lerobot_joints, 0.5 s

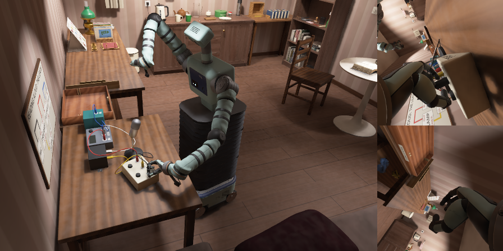R joints 155 52 -141 124 154 -141 138, 370 -326 326, -57 -69 -44, 76 -65 4, 16, tips 14 20 91, 14 59 92, 5 36 62. L joints 45 43 3 46 136 -96 -129, 639 364 71, 83 -36 -43, 37 93 -6, 18, tips 13 -18 91, 14 -60 91, 5 -37 58. Torso joints 203. Base. Camera 1014 1300 998, -45 -70 -55, -85 52 4
{"right_j1.pos": 154.5, "right_j2.pos": 52.5, "right_j3.pos": -140.9, "right_j4.pos": 124.2, "right_j5.pos": 153.9, "right_j6.pos": -140.5, "right_j7.pos": 138.2, "right_grip.pos": 19, "right_thumb_x.pos": 14.1, "right_thumb_y.pos": 19.6, "right_thumb_z.pos": 90.5, "right_index_x.pos": 14.4, "right_index_y.pos": 59.3, "right_index_z.pos": 91.5, "right_middle_x.pos": 5.0, "right_middle_y.pos": 36.2, "right_middle_z.pos": 62.1, "left_j1.pos": 45.2, "left_j2.pos": 43.0, "left_j3.pos": 2.5, "left_j4.pos": 45.9, "left_j5.pos": 136.4, "left_j6.pos": -96.4, "left_j7.pos": -128.7, "left_grip.pos": 22, "left_thumb_x.pos": 13.4, "left_thumb_y.pos": -18.3, "left_thumb_z.pos": 90.5, "left_index_x.pos": 13.8, "left_index_y.pos": -60.5, "left_index_z.pos": 91.2, "left_middle_x.pos": 5.5, "left_middle_y.pos": -37.3, "left_middle_z.pos": 58.3, "t1.pos": 202.6, "forward.pos": 0.0, "left.pos": 0.0, "turn_left.pos": 0.0}

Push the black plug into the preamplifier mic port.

{"right_j1.pos": 154.5, "right_j2.pos": 52.4, "right_j3.pos": -140.8, "right_j4.pos": 124.2, "right_j5.pos": 153.9, "right_j6.pos": -140.5, "right_j7.pos": 138.2, "right_grip.pos": 19, "right_thumb_x.pos": 14.1, "right_thumb_y.pos": 19.6, "right_thumb_z.pos": 90.5, "right_index_x.pos": 14.4, "right_index_y.pos": 59.2, "right_index_z.pos": 91.5, "right_middle_x.pos": 5.0, "right_middle_y.pos": 36.9, "right_middle_z.pos": 61.5, "left_j1.pos": 42.8, "left_j2.pos": 43.7, "left_j3.pos": 3.1, "left_j4.pos": 49.4, "left_j5.pos": 137.0, "left_j6.pos": -96.2, "left_j7.pos": -127.3, "left_grip.pos": 22, "left_thumb_x.pos": 13.4, "left_thumb_y.pos": -18.4, "left_thumb_z.pos": 90.5, "left_index_x.pos": 13.8, "left_index_y.pos": -60.1, "left_index_z.pos": 91.2, "left_middle_x.pos": 5.3, "left_middle_y.pos": -36.8, "left_middle_z.pos": 65.4, "t1.pos": 202.5, "forward.pos": 0.0, "left.pos": -0.1, "turn_left.pos": 0.0}
